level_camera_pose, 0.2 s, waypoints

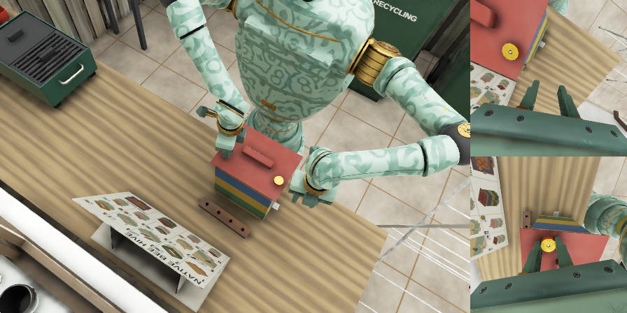R 38 916 506, 0 100 -1, 25 1 97, 27. L 248 900 342, 0 100 0, 96 0 -29, 37. Base. Camera 1175, 6 88 47, 100 -7 0
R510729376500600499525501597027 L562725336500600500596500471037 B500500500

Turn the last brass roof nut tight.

R509729377500600499526501597017
